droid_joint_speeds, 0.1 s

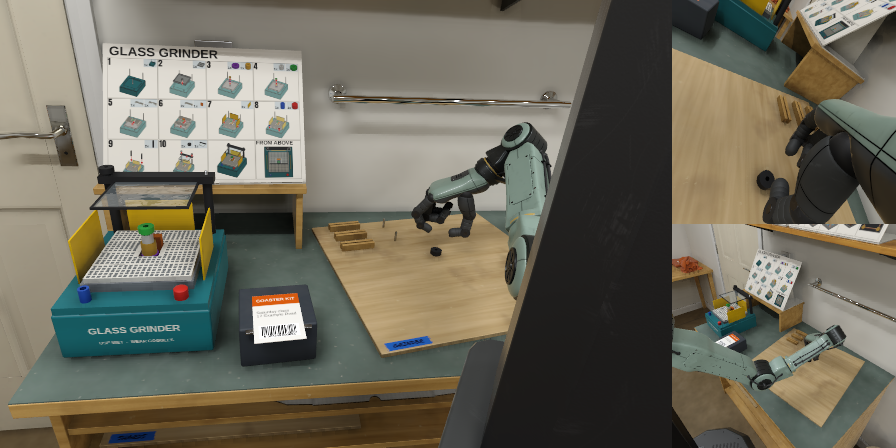R joints -15 38 77 43 -108 -72, 612 280 62, -2 6 -100, -24 97 6, 21, tips 22 28 129, 23 84 130, 8 52 89, -13 48 80. Torso joints 558. Base. Camera -291 122 509, 81 38 -44, 44 -90 5

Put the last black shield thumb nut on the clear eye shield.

[0.01, 0.01, -0.03, 0.00, 0.01, -0.02, 0.82, 0.000, 0.000, 0.000, 0.000, 0.000, 0.000, 0.000, 0.000, 0.000, 0.000, 0.000, 0.000, 0.000, 0.000, 0.000, 0.00]
